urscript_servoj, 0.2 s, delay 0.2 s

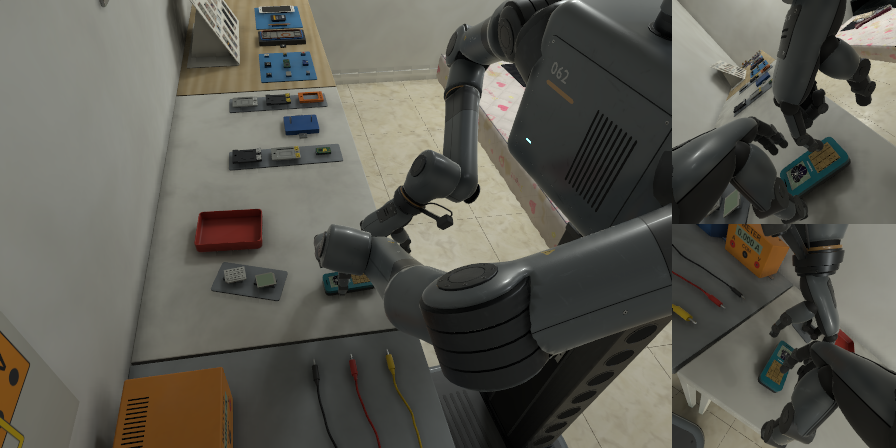R joints -16 63 -57 136 -15 -66 82, 291 -184 58, -12 1 -99, 99 -7 -12, 47, tips 17 3 123, 27 89 124, 6 44 75, -13 40 67. L joints 77 18 -112 94 56 -15 21, 391 -175 52, -1 -3 -100, 3 100 -3, 75, tips 17 -1 123, 28 -92 125, 6 -93 125, -13 -40 67. Torso joints 763. Base. Camera 555 400 783, -19 -68 -70, -97 25 2
servoj([-0.2706, 1.1054, -0.9927, 2.3817, -0.2705, -1.1488, 1.4266]) # right
rq_move(130) # right
set_thumb([0.017, 0.003, 0.123]) # right
set_index([0.027, 0.089, 0.124]) # right
set_middle([0.006, 0.044, 0.075]) # right
set_ring([-0.013, 0.040, 0.067]) # right
servoj([1.3496, 0.3199, -1.9490, 1.6347, 0.9779, -0.2584, 0.3741]) # left
rq_move(56) # left
set_thumb([0.017, -0.001, 0.123]) # left
set_index([0.028, -0.092, 0.125]) # left
set_middle([0.006, -0.093, 0.125]) # left
set_ring([-0.013, -0.040, 0.067]) # left
set_torso([0.763])
set_base([0.000, 0.000, 0.0000])

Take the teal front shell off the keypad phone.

servoj([-0.2707, 1.1063, -0.9920, 2.3815, -0.2697, -1.1475, 1.4269]) # right
set_thumb([0.017, 0.003, 0.124]) # right
set_index([0.027, 0.090, 0.124]) # right
set_ring([-0.013, 0.040, 0.066]) # right
servoj([1.3388, 0.3138, -1.9468, 1.6245, 0.9691, -0.2594, 0.3745]) # left
set_ring([-0.013, -0.040, 0.066]) # left
